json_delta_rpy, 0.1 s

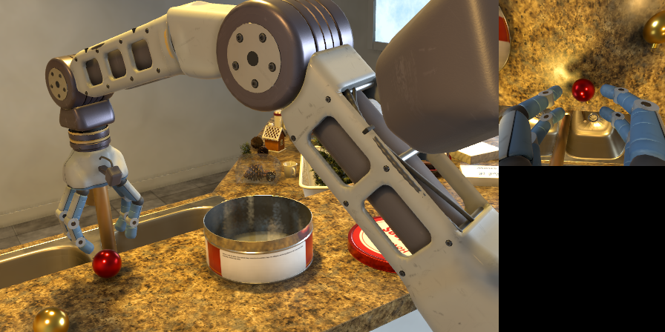R 858 220 78, 1 1 -100, -11 99 0, 54, tips 18 -35 147, 18 35 146, -18 35 146, -18 -35 146. Camera 29 419 477, 82 -47 -34, -51 -86 -5

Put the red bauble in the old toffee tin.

{"arm": {"position": {"x": 0.7, "y": 0.2, "z": -12.2}, "grip": 0.34, "thumb": {"thumb_x": 0.0, "thumb_y": 4.6, "thumb_z": -0.8}, "index": {"index_x": 0.0, "index_y": -5.8, "index_z": -0.8}, "middle": {"middle_x": 0.0, "middle_y": -5.8, "middle_z": -0.8}, "ring": {"ring_x": 0.0, "ring_y": 5.8, "ring_z": -0.8}}}
